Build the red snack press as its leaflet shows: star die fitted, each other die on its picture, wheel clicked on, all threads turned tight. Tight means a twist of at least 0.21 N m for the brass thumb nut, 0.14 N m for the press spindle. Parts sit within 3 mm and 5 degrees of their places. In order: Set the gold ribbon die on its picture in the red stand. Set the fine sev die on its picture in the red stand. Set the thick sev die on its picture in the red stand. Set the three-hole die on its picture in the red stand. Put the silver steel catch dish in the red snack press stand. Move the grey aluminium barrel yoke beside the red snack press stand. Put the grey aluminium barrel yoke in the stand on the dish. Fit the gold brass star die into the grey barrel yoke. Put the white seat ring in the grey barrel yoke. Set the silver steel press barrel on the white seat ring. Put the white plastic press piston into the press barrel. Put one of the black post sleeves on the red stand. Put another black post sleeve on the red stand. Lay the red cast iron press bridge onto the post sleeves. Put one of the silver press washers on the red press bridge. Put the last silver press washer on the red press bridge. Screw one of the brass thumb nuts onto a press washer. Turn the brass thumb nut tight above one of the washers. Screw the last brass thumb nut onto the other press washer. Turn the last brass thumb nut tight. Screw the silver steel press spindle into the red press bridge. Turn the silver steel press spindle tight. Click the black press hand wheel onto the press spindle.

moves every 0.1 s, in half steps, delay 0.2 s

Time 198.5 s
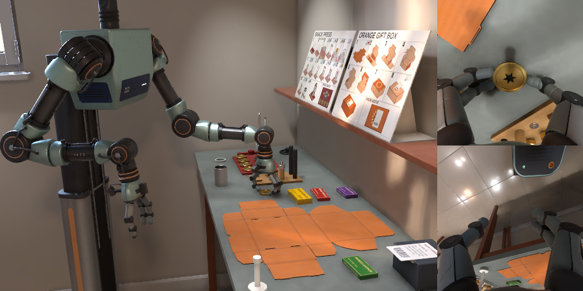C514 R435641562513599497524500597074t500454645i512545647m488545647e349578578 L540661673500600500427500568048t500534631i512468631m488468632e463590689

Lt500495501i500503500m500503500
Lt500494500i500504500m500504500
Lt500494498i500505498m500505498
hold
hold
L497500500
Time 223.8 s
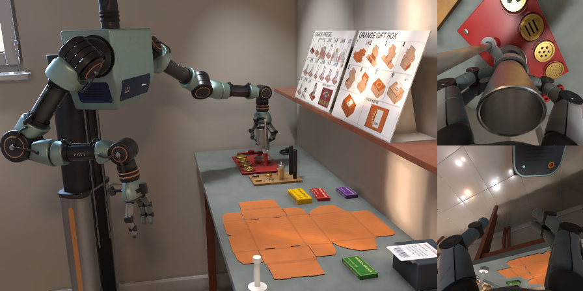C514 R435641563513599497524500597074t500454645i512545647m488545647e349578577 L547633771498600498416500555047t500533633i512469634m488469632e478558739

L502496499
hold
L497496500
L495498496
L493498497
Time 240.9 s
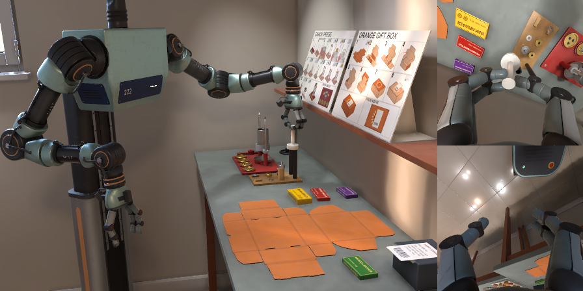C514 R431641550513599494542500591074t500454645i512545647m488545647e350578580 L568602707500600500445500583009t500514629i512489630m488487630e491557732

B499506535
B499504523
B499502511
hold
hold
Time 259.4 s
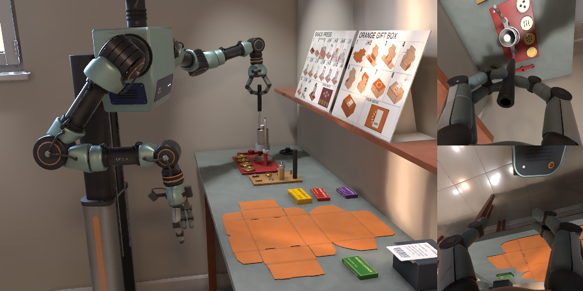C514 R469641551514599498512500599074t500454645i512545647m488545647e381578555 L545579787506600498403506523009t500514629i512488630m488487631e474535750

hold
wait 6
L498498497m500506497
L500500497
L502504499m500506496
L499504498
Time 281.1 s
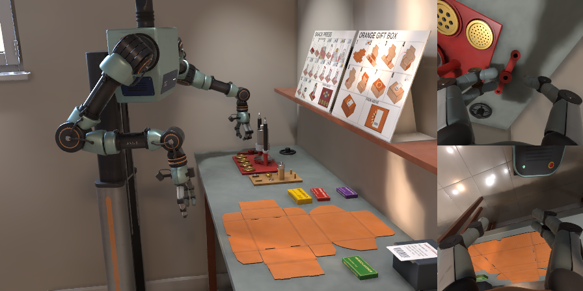C514 R468641596514599498513500599074t500454645i512545647m488545647e381578601 L530642818500600499456501590037t500528629i512474631m488474631e460556790

L528536502503514500500
L513524501
L504510502502502499500
L498502501
hold
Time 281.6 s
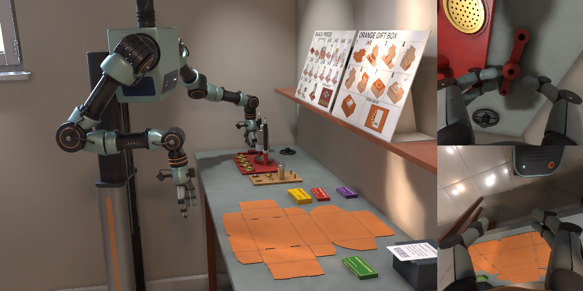C514 R468641595514599498513500599074t500454645i512545647m488545647e381578601 L537651819500600500465500594037t500528629i512474631m488473631e473565781

hold
hold
L497512500500502500500
L496530501
L499536498500502500500
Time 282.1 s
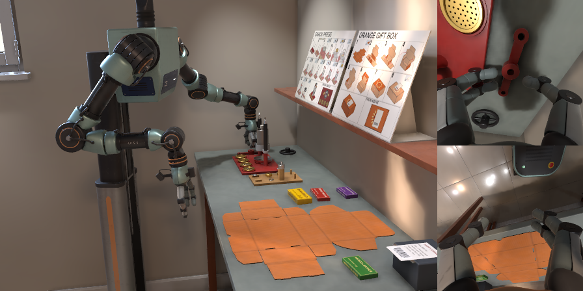C514 R468641596514599498513500599074t500454645i512545647m488545647e381578600 L537652819500600500466500594037t500528629i512474631m488474631e473565780

L499530498
L499518498
hold
hold
Lt500495500i500504500m500504500
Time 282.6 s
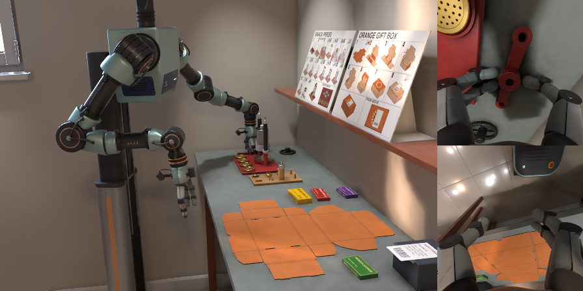C514 R468641596514599498513500599074t500454645i512545647m488545647e381578601 L537659819500600500467500594037t500528629i512474631m488473631e479567776

Lt500494500i500505500m500505500
L499496498i500505500m500505500
Li500505500m500505500
Lt500503500i500505500m500501500
Lt500500499i500502499m500502499
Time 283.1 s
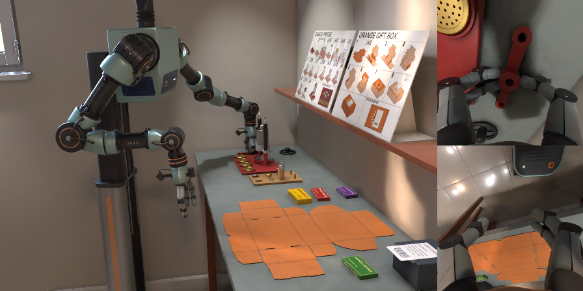C514 R468641596514599498513500599074t500454645i512545647m488545647e381578601 L537659819500600500467500594027t500523630i512479631m488478631e479567776

Lt500494497i500504497m500506497
Lt500492496i500505496m500507496
Lt500494497i500504498m500505497
Lt500494497i500505498m500506498
hold
Lt500492497i500507498m500508498
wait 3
L497466495500506500500
L496436491500512500500
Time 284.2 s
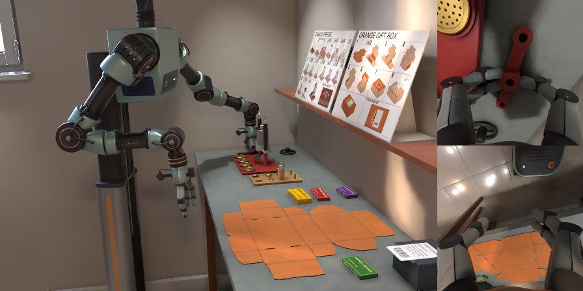C514 R468641596514599498513500599074t500454645i512545647m488545647e381578601 L537659819500600500467500594024t500523629i512482630m488480631e479567776

L492430481500522500500t500490495i500508496m500509495
L489438471500532500500t500488495i500509496m500510495
L490444465500536500500t500487494i500510495m500511495
L492454467500536500500
L492458467500536500500
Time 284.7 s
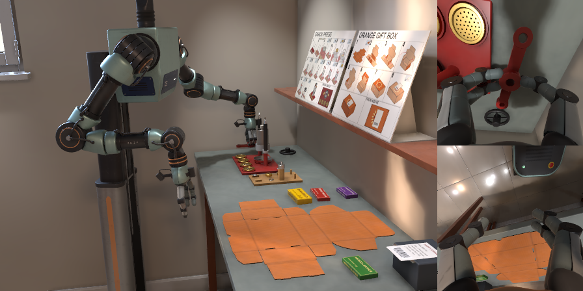C514 R468641596514599498513500599074t500454645i512545647m488545647e381578600 L535645815500600501486499599024t500522629i512482630m488480631e464561786

L492462471498534501500
L494470477498526501500
L493480483497518500500
L496488491499510498500
L498494497
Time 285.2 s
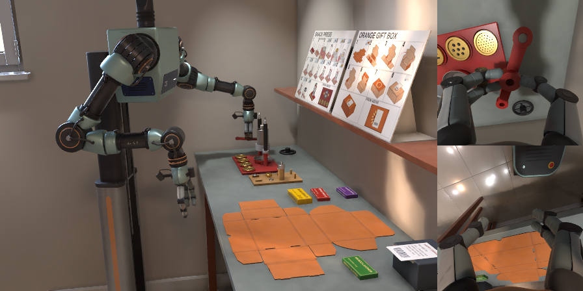C514 R468641596514599498513500599074t500454645i512545647m488545647e381578600 L534636808500600500515500599024t500522629i512482630m488480631e459553792

hold
hold
R499494498 L499492498
R499482498e500482503 L499478498e502484499
R499466498e500464503 L499462498e500468497
R498456497e500454500 L498452497e502456499
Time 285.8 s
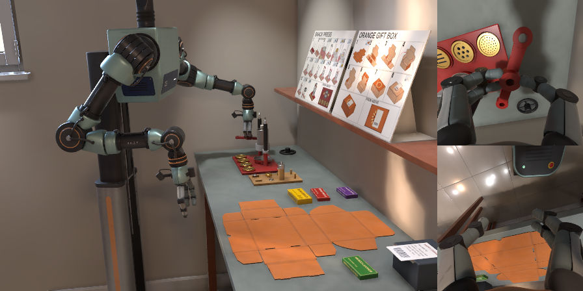C514 R468640596514599498513500599074t500454645i512545647m488545647e381577600 L534635807500600500518500598024t500522629i512482630m488480631e459551793

R498456497e500456500 L498454497e500458500
R498464497e500462503 L497460500e502464499
R499478498e501476504 L497476500e500480497
Re500492503
hold
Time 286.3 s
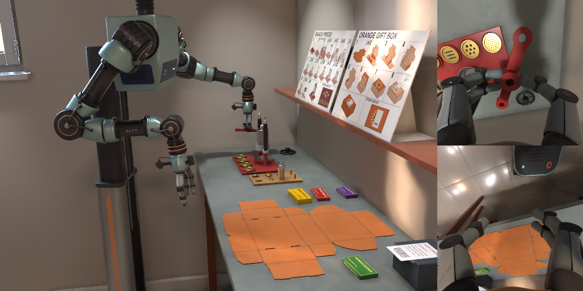C514 R468630596514599498513500599074t500454645i512545647m488545647e381566601 L533624807500600500518500598024t500522629i512482630m488480631e459541792

hold
hold
L499490496500502500500
L507470495500510500500
L515448494499518498500
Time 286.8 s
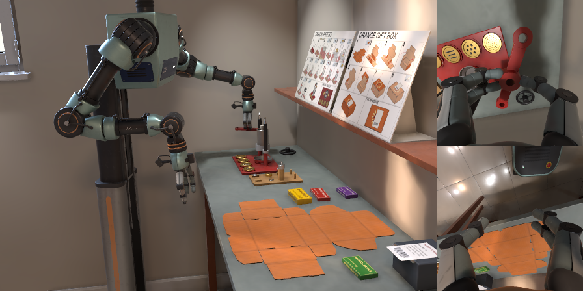C514 R469629596514599498513500599074t500454645i512545647m488545647e381567600 L534624807500600500518500598024t500522629i512482630m488480631e459540792

L525428490496526498500
L530416487496532498500
L533410477498538497500
L532416466499540498500t500488494i500509496
L526426450500544500500
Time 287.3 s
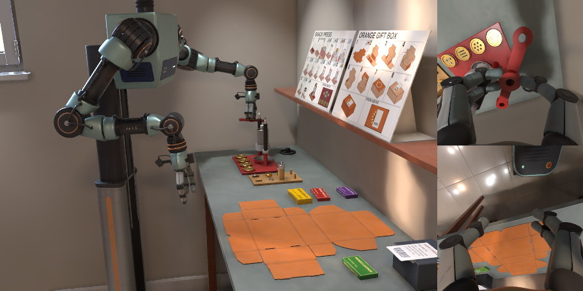C514 R468629596514599498513500599074t500454645i512545647m488545647e381567600 L540607805502600498540501592024t500522629i512482630m488480631e462530796

L523436435502550499500
L516454421503556500500
L507478412504558502500
L504498412504554502500
L504514422501546502500
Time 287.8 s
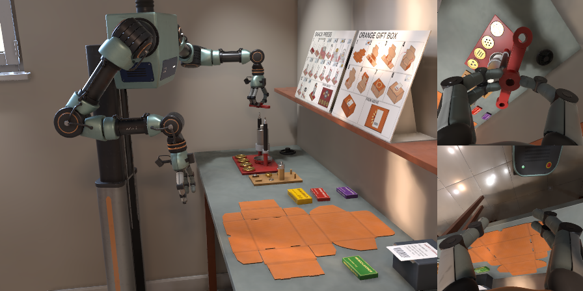C514 R469629596514599498513500599074t500454645i512545647m488545647e381567600 L546592791501600498574501568024t500522629i512482631m488480631e466532794

L501518438501534502500
R497500500 L499514460500522500500
L498508480500510500500
L496502491500504500500
hold
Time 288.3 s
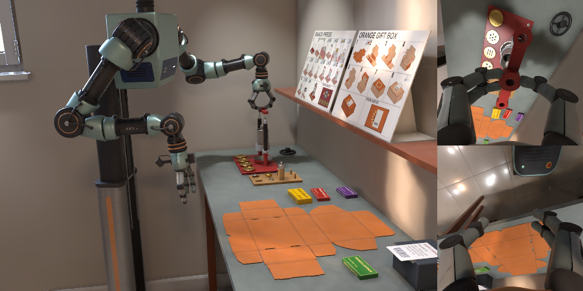C514 R469629596514599498513500599074t500454645i512545647m488545647e381567601 L548595772499600500594501534024t500522629i512482631m488480631e470549784

hold
hold
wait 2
L496498498
hold
hold
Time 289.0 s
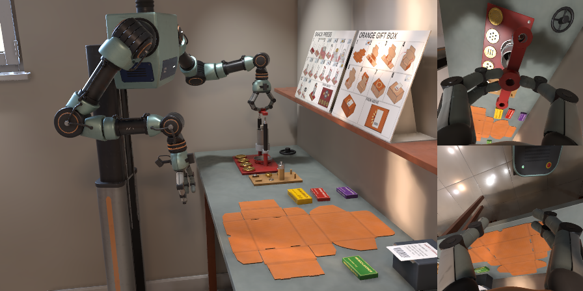C514 R468629596514599498513500599074t500454645i512545647m488545647e381567601 L547596772499600500594501533024t500522629i512482631m488480631e470549784

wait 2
L496498498500502500500
L496502498
L497504500
L497504500
L498504497
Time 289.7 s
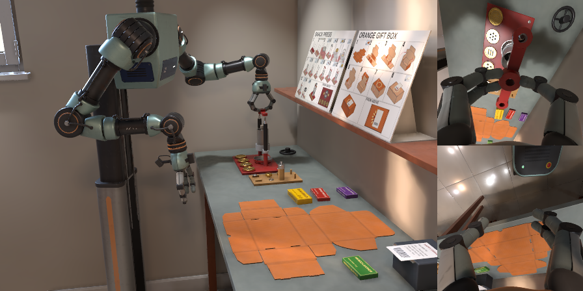C514 R468629596514599498513500599074t500454645i512545647m488545647e381567601 L547597772499600500595501533024t500522629i512482631m488480631e470550784

L498504497
L498506497
L496504498
L496500498
L498498497
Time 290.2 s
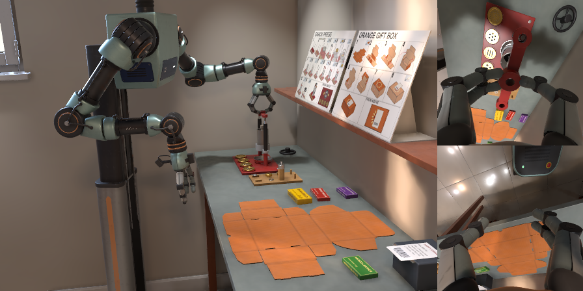C514 R468629596514599498513500599074t500454645i512545647m488545647e381567601 L547599772499600500595501533024t500522629i512482631m488480631e470551784

hold
hold
L498506497
L498518497
L496524498503500500500
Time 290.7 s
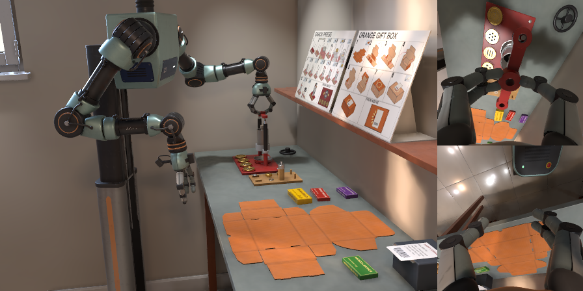C514 R468629596514599498513500599074t500454645i512545647m488545647e381567601 L547600772499600500595501533024t500522629i512482631m488480631e470551783

L498522497t500491495i500506497m500508496
L498518497t500497499i500503499m500503499
Lt500500501i500499501m500499501
Lt500502501i500497501m500497501
Lt500503500i500496500m500496500
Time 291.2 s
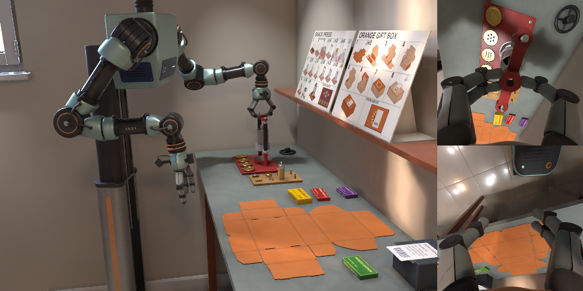C514 R468629596514599498513500599074t500454645i512545647m488545647e381567601 L547605772499600501595501533025t500524629i512482631m488480631e469555781

L495496496t500504500i500496500m500496500
hold
Lt500501500i500497500
Lt500499500
hold
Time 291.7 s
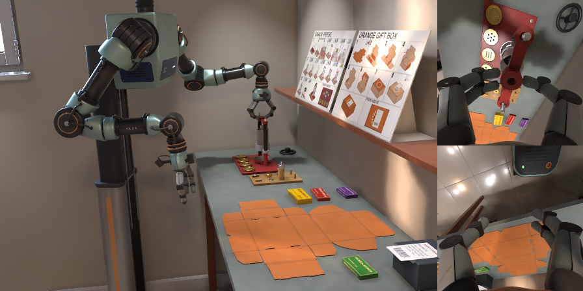C514 R468629596514599498513500599074t500454645i512545647m488545647e381567601 L547605772499600501595501533034t500527630i512477631m488475631e469555781

hold
Lt500499500
hold
hold
L498472494t500499499i500501499m500502499
L501450484499498498500t500494498i500505498m500505498
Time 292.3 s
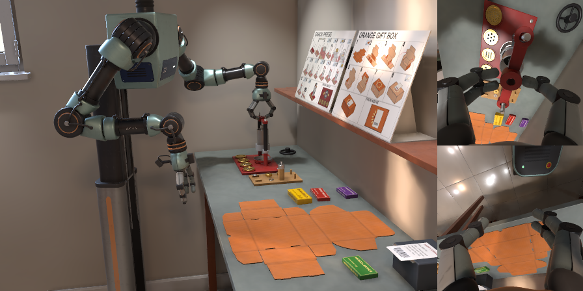C514 R468629596514599498513500599074t500454645i512545647m488545647e381567601 L547605772499600501595501533033t500526630i512476631m488475631e469555781

L504452456498492497500t500490496i500508497m500509497
L506468428497486495500t500488495i500510496m500510496
L509490415497484495500t500501502i500499501m500500501
L511512414498484497500
L509534415498482497500i500495503
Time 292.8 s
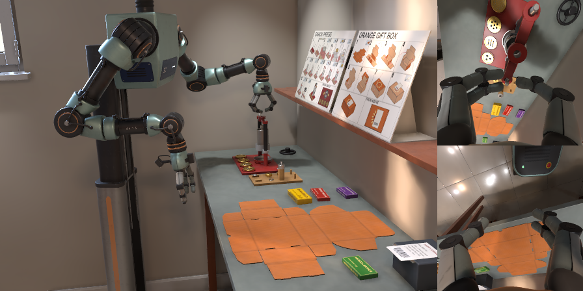C514 R468629596514599498513500599074t500454645i512545647m488545647e381567601 L549596759502600499591499541015t500516626i512484628m488484628e473558776

L506550421498480497500
L501562424499480498500
L496568427500478500500
L494572429500476500500
L494574431501476502500
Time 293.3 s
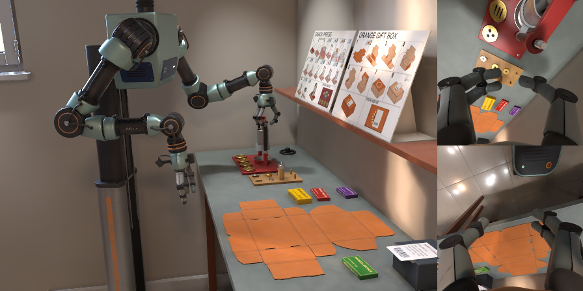C514 R468629596514599498513500599074t500454645i512545647m488545647e381567601 L551611737504600498582498557025t500522630i512479631m488480630e473575752

L494576431500476503500
L493576434500476503500
L493580437501476502500
L495578440501476502500
L497580443501478502500
